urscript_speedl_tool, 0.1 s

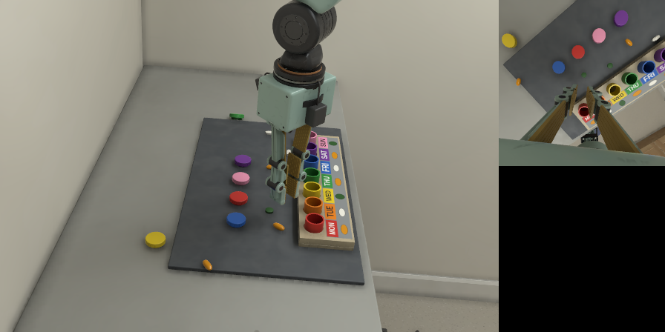R 115 672 983, 0 100 2, 74 -2 67, 25. Base. Camera 766, 4 54 84, 100 -7 0

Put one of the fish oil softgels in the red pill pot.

speedl(in_tool([-0.028, -0.056, 0.087, -0.04, -0.01, -0.43]), a=5)
rq_move(218)
set_base([0.000, 0.000, 0.00])
